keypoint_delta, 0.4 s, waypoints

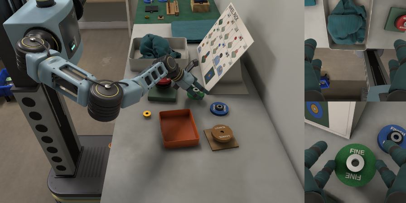R 174 649 809, 66 71 25, 36 0 -93, 83, tips 19 -49 131, 19 50 131, -19 42 134, -19 -41 134. L 37 319 1108, 0 100 0, -1 0 -100, 112, tips 19 66 131, 19 -66 131, -19 -66 131, -19 66 131. Base. Camera 716, -2 66 75, 100 3 0

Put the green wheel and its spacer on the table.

R500535499500500496498501505t500500500i500499499m500488500r500513500 L500500500 B500500500
